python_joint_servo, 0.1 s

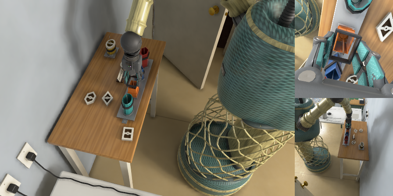R joints 136 15 38 119 -55 -44 -10, 608 -19 962, 0 0 -100, 98 -21 0, 49. Torso joints 629. Base. Camera 539 725 1811, 0 -60 -80, -100 -1 1
arm.servo_j([2.371, 0.255, 0.667, 2.071, -0.967, -0.775, -0.174])
arm.gripper.move(0.049)
torso.move(0.629)
base.move(0.000, 0.000, 0.000)

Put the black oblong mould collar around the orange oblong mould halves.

arm.servo_j([2.365, 0.248, 0.660, 2.073, -0.974, -0.762, -0.167])
arm.gripper.move(0.042)
